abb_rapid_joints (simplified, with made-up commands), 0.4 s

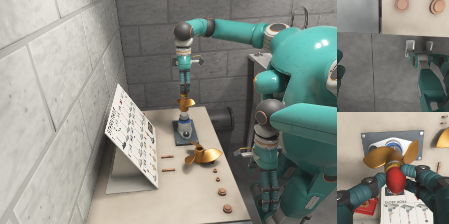R joints 91 61 -62 108 96 -96 -23, 441 -159 1020, 2 2 -100, -2 100 2, 17, tips 0 -16 144, 12 18 146, -12 19 146. L joints 53 97 -53 142 -94 75 -28, 276 308 907, 0 0 -100, 0 -100 0, 126, tips 0 75 145, 12 -74 147, -12 -74 147. Torso joints 474. Base. Camera 535 842 1453, -2 -88 -47, -100 5 -5
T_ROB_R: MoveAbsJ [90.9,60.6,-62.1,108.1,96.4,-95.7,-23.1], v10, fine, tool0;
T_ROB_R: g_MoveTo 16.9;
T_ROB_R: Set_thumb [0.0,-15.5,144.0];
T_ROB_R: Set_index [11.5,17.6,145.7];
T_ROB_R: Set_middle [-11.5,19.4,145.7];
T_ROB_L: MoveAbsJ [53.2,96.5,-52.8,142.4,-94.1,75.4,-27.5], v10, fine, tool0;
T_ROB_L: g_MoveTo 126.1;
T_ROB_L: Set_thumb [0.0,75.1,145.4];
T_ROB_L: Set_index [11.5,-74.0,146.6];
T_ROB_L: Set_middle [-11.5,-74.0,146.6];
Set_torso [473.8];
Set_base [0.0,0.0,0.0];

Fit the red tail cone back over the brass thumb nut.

T_ROB_R: MoveAbsJ [89.7,60.6,-62.7,108.4,95.3,-94.9,-23.3], v30, fine, tool0;
T_ROB_R: g_MoveTo 2.1;
T_ROB_R: Set_thumb [0.0,12.0,129.0];
T_ROB_R: Set_index [11.5,-6.2,135.5];
T_ROB_R: Set_middle [-11.5,-5.4,134.9];
T_ROB_L: MoveAbsJ [53.4,96.4,-52.7,142.3,-94.0,75.6,-27.5], v10, fine, tool0;
Set_base [-0.1,0.2,0.0];
